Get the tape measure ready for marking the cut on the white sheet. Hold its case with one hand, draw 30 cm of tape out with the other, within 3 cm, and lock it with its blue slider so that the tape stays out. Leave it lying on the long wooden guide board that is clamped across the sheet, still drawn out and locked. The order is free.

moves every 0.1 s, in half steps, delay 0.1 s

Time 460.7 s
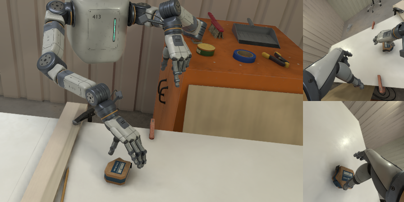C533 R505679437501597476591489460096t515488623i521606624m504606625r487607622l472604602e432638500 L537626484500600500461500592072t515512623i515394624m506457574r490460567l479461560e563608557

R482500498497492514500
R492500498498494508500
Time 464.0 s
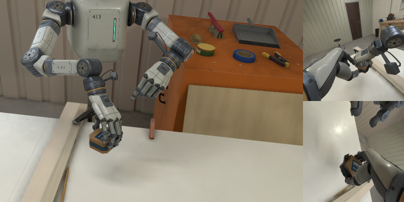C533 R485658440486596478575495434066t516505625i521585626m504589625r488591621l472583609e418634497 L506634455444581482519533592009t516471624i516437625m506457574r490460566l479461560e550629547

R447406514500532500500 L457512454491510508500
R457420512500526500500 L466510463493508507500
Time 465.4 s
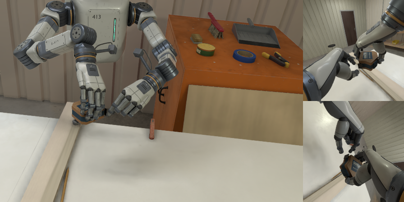C533 R475641443482597481559495419066t516506624i521585626m504589625r488591621l472583609e415627496 L491641441438576482524540589009t516471625i515436626m506457574r490460566l479461560e533629536

L478506510
L488502511
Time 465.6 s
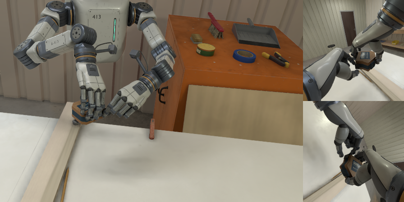C533 R475641443482597481559495419066t516506624i521585626m504589625r488591621l472583609e415627496 L489642442438576482524541588009t516471625i515436626m506457574r490460566l479461560e533631537

L494500509500502500500
hold
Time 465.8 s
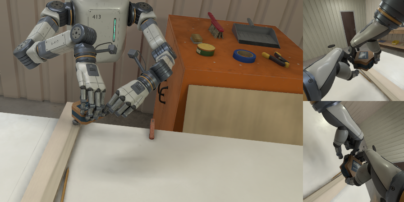C533 R475641443482597481559495419065t515506624i521584626m504588626r488592621l472583609e415627496 L488642443438576482524541588010t516471625i515435626m506457574r490460566l479461560e534632537

hold
Ri500486498m501490498r500494501 Li500501499
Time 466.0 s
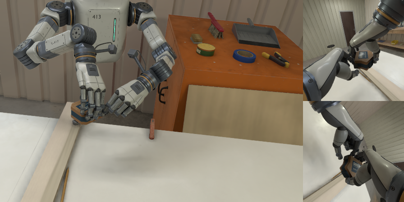C533 R475641443482597481559495419065t515506624i521584626m504588626r488592621l472583609e415627496 L488642443438576482524541588010t516471625i515435626m506457574r490460566l479461560e533632537

Lt500495500i501507500
L504500507501500497500t500494500i501506500e511496502
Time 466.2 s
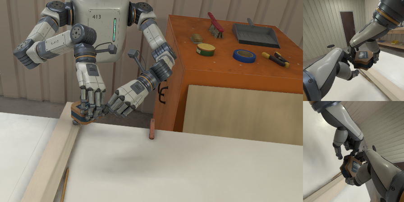C533 R475641443482597481559495419065t515506624i521583626m504588625r487591622l472583609e415627496 L488642443438576482524541588008t516470625i515436626m506457574r490460566l479461560e533632537

Rt500532496m500491499r500496500 L511498512503502493500t500494500i501506500e518490505
L516498523504506488500t499494499i501509499
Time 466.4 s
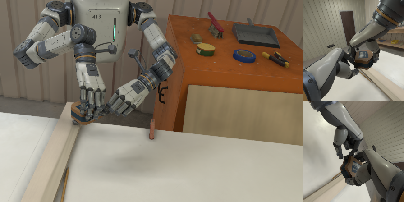C533 R475641443482597481559496419065t515506624i521583625m505588625r487591622l472583609e415627496 L489642444439578483526539588003t516465625i515438626m506457574r490460566l479461560e535631538

L519498533505510482500t499494499
L531498542508510476500t500495500i501505499
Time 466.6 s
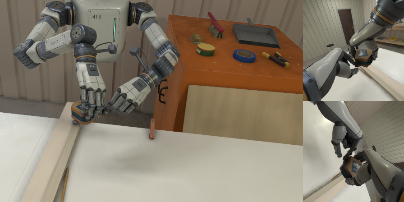C533 R475641443482597481559495420065t514505624i521583625m505588625r487592622l472583609e415627496 L491642448444582486531536588000t515462624i515440627m506457574r490460566l479461560e538629539

L543496553508512473500
L555496564508512473500t500497500i500501499
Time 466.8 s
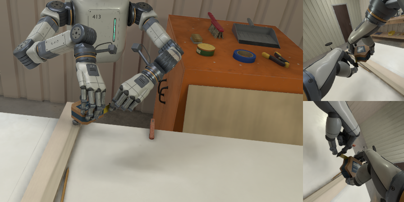C533 R475641443482597481559495420065t514505624i521583625m505588625r487592622l472583609e415627496 L496641454452587491538530588000t515459625i516440627m506457574r490460566l479461560e543628541

L564498570509512474500t500497499i501510498
L570498576509512477500t501491496i503517495m500500497r500499498l500499498
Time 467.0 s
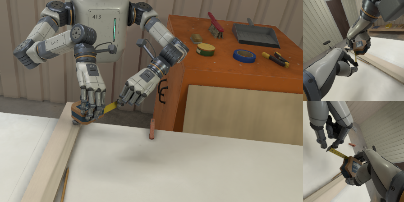C533 R475641443482597481559495420065t514506624i521584625m505588625r487592622l472583609e415627496 L503641461461592495544523587000t515458624i516441626m506457574r490460566l479461560e549627545

L571496578508510480500t502486493i504522491r500500497l501500497
Rt502532496 L574498578506508484500t502484492i504520491m500500497r500500497l501500497e557490556
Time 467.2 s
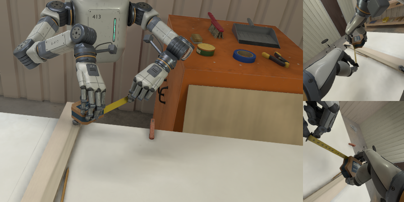C533 R475641443482597481559495419065t515506624i521584625m505588625r487592622l472583609e415627496 L511641470468595499549517586000t516457623i517445626m506456572r490460564l479461558e555626550

L573500576504506488500m500500497r500500497l501500497
L574500578m500500497r500500497
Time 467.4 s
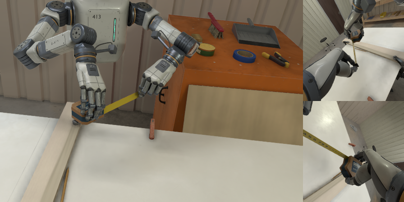C533 R475641443482597481559495419065t516506625i521584625m505588625r487592622l472583609e415627496 L519641478472596501551514585000t515456623i516446625m506456570r490460562l479461556e561625557

L574502578m500500497r500500497l500500498
L569502574m500500497r500500497l500500498
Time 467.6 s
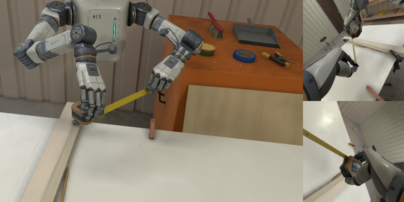C533 R475641443482597481559495419065t517506625i521584625m505588625r487591622l472583609e415627496 L529641489473596501552514585000t515456623i516446625m506456568r490460560l479461554e566626566

L561502565
L545500549m500500497r500499498l500499498
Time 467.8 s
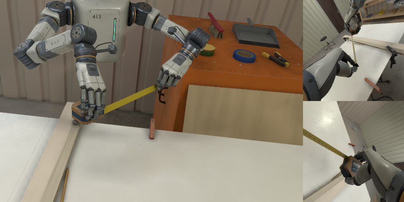C533 R475641443482597481559495419065t517506625i521584625m505588625r487591622l472583609e415627496 L534642494473596501552514585000t515456623i516445625m506456567r490460559l479461553e569627573

Rt499532496i499485499r501495500 L532500534
L517500518
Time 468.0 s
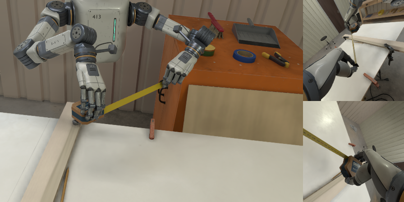C533 R475641443482597481559495419065t517506625i521584625m505588625r487591622l472583609e415627496 L538642498473596501552514584000t515456623i516446625m506456565r490460558l479460552e570627577

L506500506502500499500m500499498r499499499l500499499
hold
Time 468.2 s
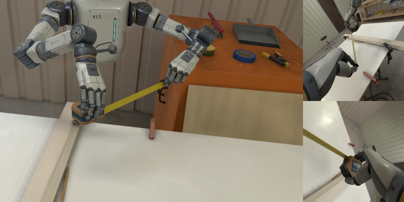C533 R475641443482597481559495419065t517506625i521584625m504588625r487591622l472583609e415627496 L539642499473596501552513585000t515456623i516446625m507456564r490459558l479459552e571626578

Rt498531495m500490499
Rt508530496 Lr500499499l500499499
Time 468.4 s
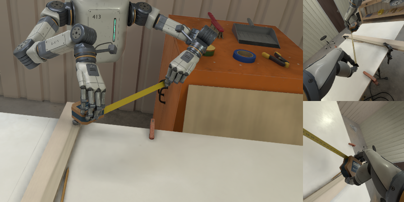C533 R475641443482597481559495419065t517506625i521584625m504588625r487591622l472583609e415627496 L539642499473596502552513585000t515456623i516446625m507455563r490459557l478459551e571626578

Rt512529496
hold
Rt509529496
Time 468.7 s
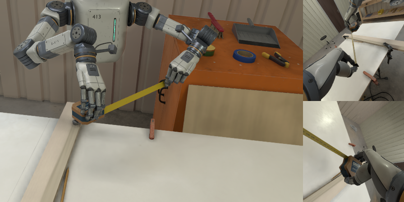C533 R475641443482597481560495420064t522507625i522583626m505587625r488590622l472583609e415627496 L539642499473596502552513585000t515456623i516446625m507455563r490458556l478458551e571626578

Rr500498500
Rt505528496
